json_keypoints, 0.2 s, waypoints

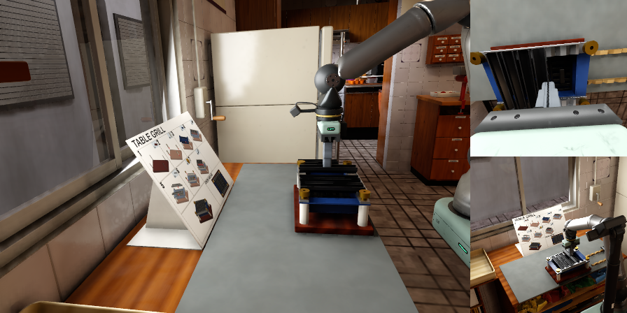R 466 32 140, 0 0 -100, 0 -100 0, 2. Base. Camera 568 865 410, 17 -94 -29, -98 -17 -5
{"arm": {"points": [466.2, 32.4, 259.7, 465.7, 43.2, 139.7, 465.7, 21.5, 139.7]}, "base": [0.0, 0.0, 0.000]}

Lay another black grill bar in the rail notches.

{"arm": {"points": [466.3, 32.4, 250.7, 465.7, 42.6, 130.7, 465.7, 22.2, 130.7]}, "base": [-0.2, 0.0, 0.000]}
